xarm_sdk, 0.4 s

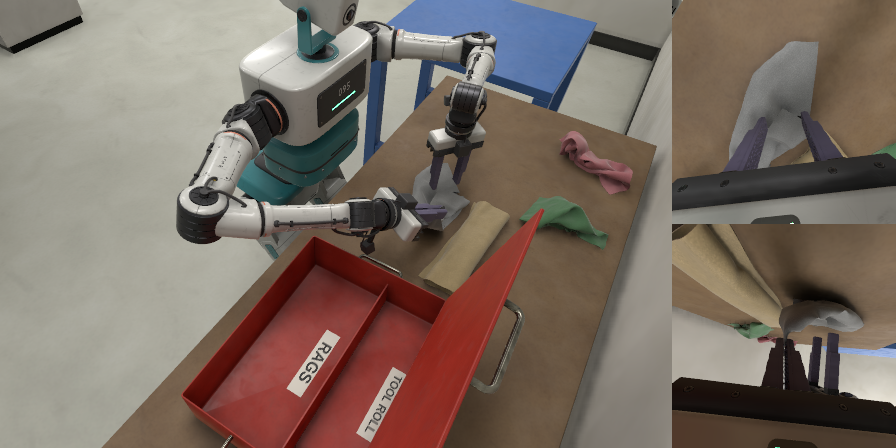R 481 -75 102, 36 81 -46, -92 40 0, 3. L 430 71 59, 0 1 -100, 60 80 1, 56. Base. Camera 704 -803 904, -38 53 -76, 81 59 1
right.set_servo_cartesian([480.8, -75.5, 101.8, 179.8, 62.6, -113.8])
right.set_gripper_position(23)
left.set_servo_cartesian([429.8, 71.4, 59.1, 179.7, -0.5, 143.3])
left.set_gripper_position(374)
base.move(0.0, 0.0, 0.0)

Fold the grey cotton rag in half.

right.set_servo_cartesian([480.5, -75.1, 101.9, 179.8, 62.7, -113.8])
right.set_gripper_position(12)
left.set_servo_cartesian([432.2, 66.8, 56.2, 179.6, -0.2, 142.8])
base.move(-0.1, 0.0, 0.0)
